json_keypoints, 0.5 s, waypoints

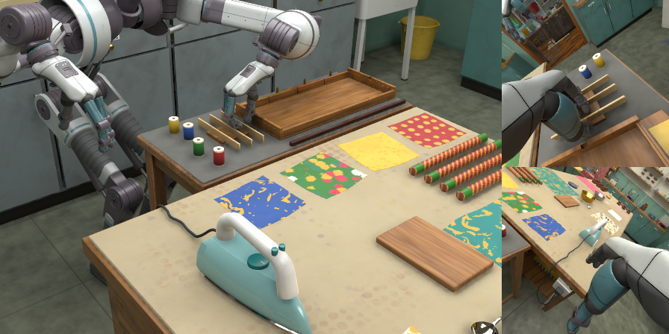R 603 -574 188, 0 0 -100, 100 0 0, 119, tips 21 -14 152, 30 130 154, 6 130 155. L 645 -76 34, 0 0 -100, 27 96 0, 20, tips 21 -38 153, 30 -78 155, 6 -78 155. Base. Camera 1597 -1317 808, -51 69 -51, 80 60 0
{"right": {"points": [602.7, -574.1, 308.2, 533.2, -574.1, 188.2, 672.2, -574.2, 188.2], "thumb": [21.3, -13.5, 151.9], "index": [30.0, 129.5, 153.6], "middle": [5.7, 130.2, 154.5]}, "left": {"points": [645.1, -75.3, 154.3, 650.1, -56.7, 34.2, 639.4, -94.8, 34.4], "thumb": [21.3, -37.8, 153.0], "index": [29.7, -77.7, 154.5], "middle": [6.0, -78.0, 154.7]}, "base": [0.0, 0.0, 0.000]}

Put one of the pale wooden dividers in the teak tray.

{"right": {"points": [602.8, -574.2, 308.1, 533.3, -574.2, 188.1, 672.3, -574.3, 188.2]}, "left": {"points": [645.1, -75.2, 154.2, 648.6, -62.1, 34.2, 641.0, -89.1, 34.3], "thumb": [21.4, -42.8, 153.0], "index": [29.7, -71.3, 154.6], "middle": [6.0, -71.0, 154.7]}}
